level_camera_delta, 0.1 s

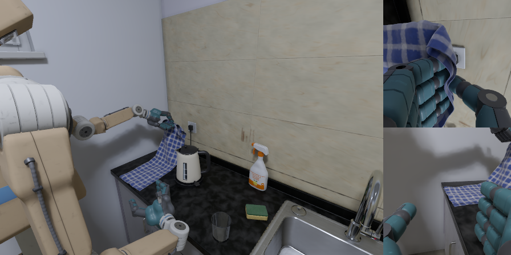R -223 590 698, -59 4 81, 81 1 59, 109, tips 0 -69 181, 43 66 184, 14 66 184, -14 66 184, -43 66 184. L -168 410 1251, 70 49 52, 39 -87 29, 0, tips 0 15 181, 43 -7 184, 14 -7 184, -14 -7 184, -43 -7 184. Camera 1515, -1 34 94, 100 3 0

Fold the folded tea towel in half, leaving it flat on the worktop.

R500500500500500500501t500499500i500500500m500500500r500500500l500500499 L499501499500500500500t500470484i500514494m500514494r500514494l500513494
